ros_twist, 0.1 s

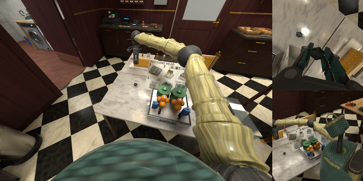R 986 -88 221, 1 0 -100, 100 -8 1, 35. Base. Camera 130 -7 697, 68 -7 -73, -10 -100 0

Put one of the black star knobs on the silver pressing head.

twist: {linear: {x: -0.159, y: -0.098, z: 0.090}, angular: {x: -0.02, y: 0.06, z: 1.32}}
gripper: {position: 0.000}
cmd_vel: {linear: {x: 0.000, y: 0.000}, angular: {z: 0.00}}
